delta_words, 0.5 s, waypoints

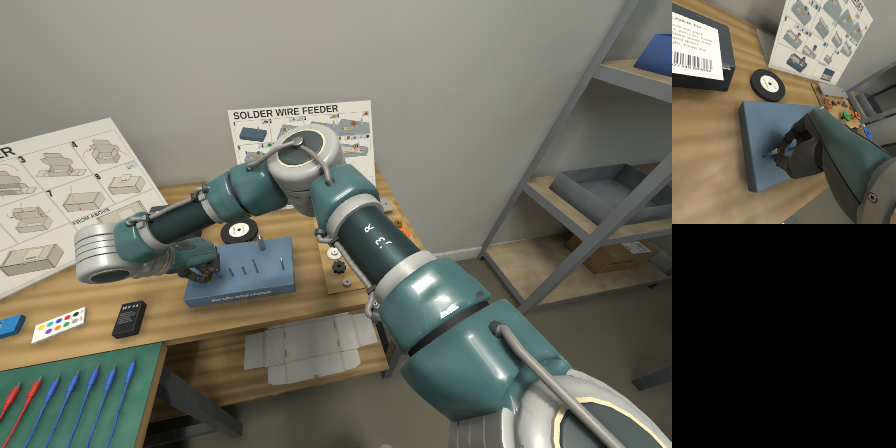R -294 492 341, -1 100 0, 49 1 87, 0, tips 15 37 124, 16 58 125, 7 45 62, -10 43 56, -22 41 51. Base. Head -31 44. Camera 551, 0 70 72, 100 0 0

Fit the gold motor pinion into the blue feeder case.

R right 0 open 33t499470503i498528503m500500504r500499502l500499501 B500500500 E500500
